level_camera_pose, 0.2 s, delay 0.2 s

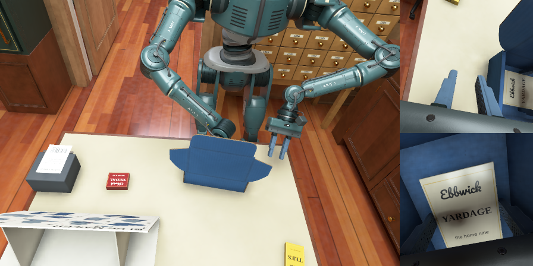R 123 793 547, 1 100 -1, -14 0 -99, 94. L 319 690 549, -17 77 -62, -99 -10 14, 30. Base. Camera 809, 6 74 67, 100 -8 0
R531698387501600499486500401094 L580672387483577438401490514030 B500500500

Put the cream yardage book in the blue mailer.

R531699387501600499486499401110 L580673387
